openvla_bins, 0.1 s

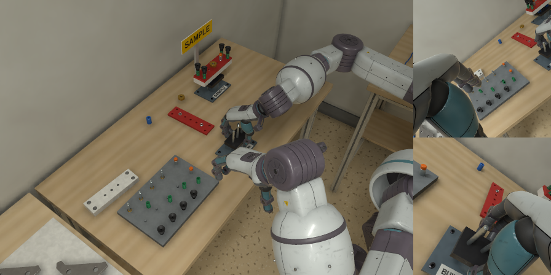R 112 -4 1410, 1 66 75, -81 -44 40, 51, tips 22 22 153, 34 93 154, 9 93 154. L 93 123 931, 0 66 75, 71 53 -47, 119, tips 21 14 152, 30 -130 154, 6 -130 154. Camera 1123, 0 -66 -75

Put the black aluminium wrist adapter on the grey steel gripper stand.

128 128 128 128 128 128 119 128 127 128 128 130 128 128 130 128 128 128 128 128 128 128 255 128 128 128 128 128 128 128 128 128
